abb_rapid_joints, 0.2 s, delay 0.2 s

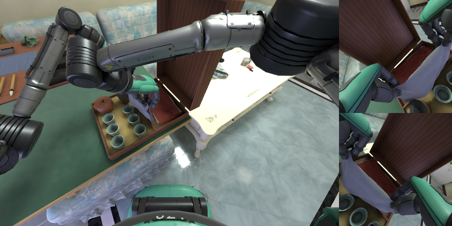R joints 116 -2 -99 95 -101 107 -42, 441 85 909, 1 1 -100, 72 -70 0, 0, tips 14 39 125, 22 52 126, 4 53 126, -12 47 122, -28 49 110. L joints 66 36 -30 84 78 -91 -39, 588 182 910, 0 0 -100, -36 93 0, 0, tips 15 -38 126, 22 -51 126, 4 -53 127, -13 -47 122, -28 -49 109. Torso joints 179. Base. Head 0 42. Camera 171 0 1213, 59 0 -81, 0 -100 0
T_ROB_R: MoveAbsJ [116.2,-2.5,-99.1,94.6,-101.1,107.2,-42.4], vmax, fine, tool0;
T_ROB_R: g_MoveTo 0.0;
T_ROB_R: Set_thumb [13.5,39.4,125.3];
T_ROB_R: Set_index [22.2,52.4,126.3];
T_ROB_R: Set_middle [4.3,52.8,126.2];
T_ROB_R: Set_ring [-12.4,47.4,121.8];
T_ROB_R: Set_little [-28.0,49.2,109.5];
T_ROB_L: MoveAbsJ [65.6,35.6,-29.8,84.3,78.3,-91.0,-39.1], vmax, fine, tool0;
T_ROB_L: g_MoveTo 0.0;
T_ROB_L: Set_thumb [14.6,-37.8,125.6];
T_ROB_L: Set_index [21.7,-51.3,126.0];
T_ROB_L: Set_middle [3.9,-53.2,126.8];
T_ROB_L: Set_ring [-12.8,-47.3,122.0];
T_ROB_L: Set_little [-27.6,-49.1,109.3];
Set_torso [179.0];
Set_base [0.0,0.0,0.0];
Set_head [0.0,42.1];

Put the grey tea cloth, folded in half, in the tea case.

T_ROB_R: MoveAbsJ [114.3,-1.5,-100.9,95.1,-103.2,106.1,-42.5], vmax, fine, tool0;
T_ROB_R: g_MoveTo 0.5;
T_ROB_R: Set_thumb [16.4,60.6,117.6];
T_ROB_R: Set_index [20.1,39.4,121.2];
T_ROB_R: Set_middle [4.7,45.9,122.7];
T_ROB_R: Set_ring [-12.3,47.0,121.6];
T_ROB_L: MoveAbsJ [64.3,34.3,-30.5,82.9,77.2,-88.8,-40.4], vmax, fine, tool0;
T_ROB_L: Set_thumb [17.1,-59.9,116.6];
T_ROB_L: Set_index [19.9,-38.7,121.1];
T_ROB_L: Set_middle [4.5,-45.1,123.0];
T_ROB_L: Set_ring [-12.8,-48.1,122.1];
T_ROB_L: Set_little [-28.0,-49.6,109.3];
Set_base [0.1,-0.2,0.0];
Set_head [0.1,42.0];
